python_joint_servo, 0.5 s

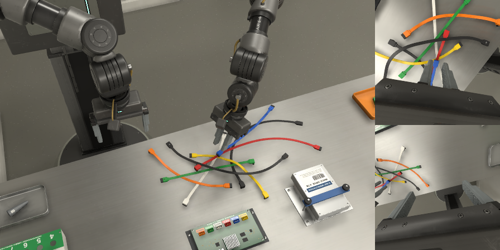R joints 124 -20 -128 74 -47 44 -170, 522 90 239, 0 0 -100, 0 -100 0, 110. L joints 96 58 -117 99 -52 8 -112, 519 373 66, 11 -29 -95, -90 -43 2, 22. Torso joints 782. Camera 1162 69 1047, -59 18 -78, 29 96 0
right.servo_j([2.170, -0.346, -2.242, 1.295, -0.820, 0.763, -2.968])
right.gripper.move(0.110)
left.servo_j([1.672, 1.006, -2.037, 1.736, -0.906, 0.134, -1.960])
left.gripper.move(0.022)
torso.move(0.782)

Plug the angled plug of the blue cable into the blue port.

left.servo_j([1.649, 1.003, -2.039, 1.725, -0.885, 0.125, -1.969])
